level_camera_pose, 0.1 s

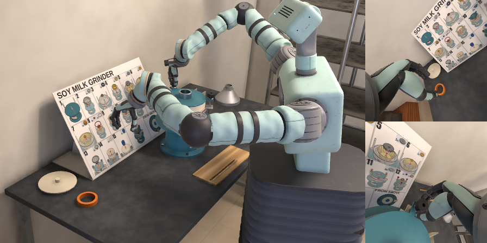R -5 709 1735, 1 100 1, -31 0 95, 32, tips 12 16 105, 20 60 105, 5 60 105. L -160 691 1272, 0 100 -1, 92 -1 -38, 39, tips 13 -13 104, 20 -65 106, 5 -65 105. Base. Camera 978, 2 46 89, 100 -5 0
R499677684501600501469500595032t500500500i500500500m500500500 L460673568500600499592499462039t500500500i500500500m500500500 B500500500

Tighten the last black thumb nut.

R499677684500600500428500570033i500502500m500501500 Li500499500
